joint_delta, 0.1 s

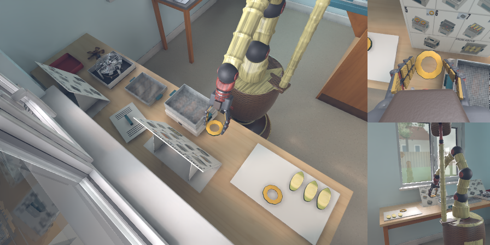R joints -17 -17 34 112 4 26 -6, 507 156 918, 39 15 -91, 34 -94 -1, 83. Torso joints 55. Base. Camera 851 485 1780, -25 -45 -86, -76 64 -11

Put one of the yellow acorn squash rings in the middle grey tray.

R584474499522537511416498 B500500500
